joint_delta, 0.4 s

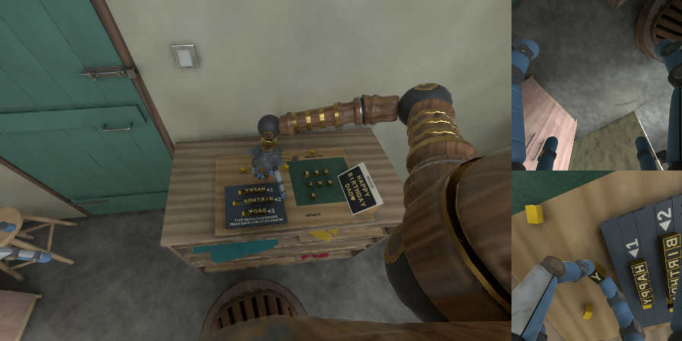R joints 48 81 -115 109 72 -69 -39, 597 -210 64, 0 0 -100, -26 97 0, 18, tips 0 -18 179, 136 0 166, 0 19 179, -139 0 164. L joints -72 -66 103 133 79 -115 110, 365 555 300, 0 0 -100, 0 -100 0, 195, tips 0 110 179, 110 0 179, 0 -110 179, -110 0 179. Torso joints 413. Base. Head -16 55. Camera 105 -19 847, 55 -16 -82, -28 -96 0

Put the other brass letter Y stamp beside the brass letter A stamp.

R473533506549516494405486t500504498i497500503m500495497r507500505 L499500501500501500500500 B500500500 E501500
